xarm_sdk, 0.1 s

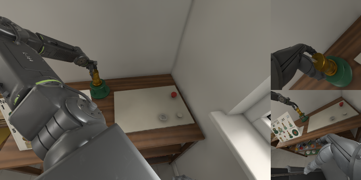R 205 -28 1015, -79 44 -42, 60 70 -39, 81, tips 13 -10 103, 18 89 104, 3 89 105, -11 90 102, -24 88 86. L 274 707 1018, -2 -1 -100, -63 -78 2, 68, tips 13 1 104, 19 -79 106, 5 -80 105, -8 -34 54, -18 -32 48. Base. Head 50 47. Camera 102 63 1501, 43 52 -73, 77 -64 0
right.set_servo_cartesian([204.5, -28.3, 1014.7, -137.8, -55.0, 102.7])
right.set_gripper_position(850)
right.move_thumb(12.6, -10.3, 103.3)
right.move_index(17.7, 89.0, 104.3)
right.move_middle(3.3, 89.5, 105.3)
right.move_ring(-10.5, 89.9, 102.2)
right.move_little(-23.6, 87.9, 85.8)
left.set_servo_cartesian([274.4, 707.0, 1018.3, 178.6, 0.4, -38.8])
left.set_gripper_position(715)
left.move_thumb(12.8, 1.1, 104.3)
left.move_index(19.5, -79.0, 105.6)
left.move_middle(5.2, -79.7, 105.4)
left.move_ring(-8.1, -34.0, 53.8)
left.move_little(-18.0, -32.2, 48.3)
base.move(0.0, 0.0, 0.0)
head.move(50.4, 47.2)

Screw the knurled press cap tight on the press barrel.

right.set_servo_cartesian([204.3, -28.1, 1014.8, -137.8, -55.0, 102.7])
left.set_servo_cartesian([276.1, 708.8, 1019.6, 179.9, 0.3, -12.6])
left.move_thumb(13.0, 1.0, 104.2)
left.move_index(19.5, -79.8, 105.6)
left.move_middle(5.1, -79.7, 105.4)
left.move_ring(-8.2, -34.0, 54.6)
left.move_little(-17.8, -32.0, 48.5)
head.move(50.3, 47.1)
